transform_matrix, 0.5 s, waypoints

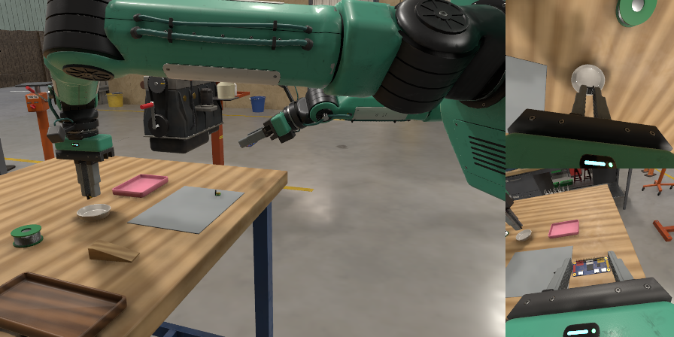R 609 363 119, 45 77 -46, 86 -50 2, 64. L 491 739 59, -1 0 -100, 49 87 0, 13. Camera -399 568 354, 94 -20 -29, -21 -98 -2
right matrix: 0.216 0.865 0.453 0.609 0.402 -0.502 0.766 0.363 0.890 0.017 -0.456 0.119; gripper: 0.064
left matrix: -0.872 0.489 -0.007 0.491 0.489 0.872 -0.002 0.739 0.005 -0.005 -1.000 0.059; gripper: 0.013

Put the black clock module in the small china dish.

right gripper: 0.054
left matrix: -0.877 0.481 -0.010 0.485 0.481 0.877 -0.011 0.736 0.004 -0.015 -1.000 0.029; gripper: 0.000
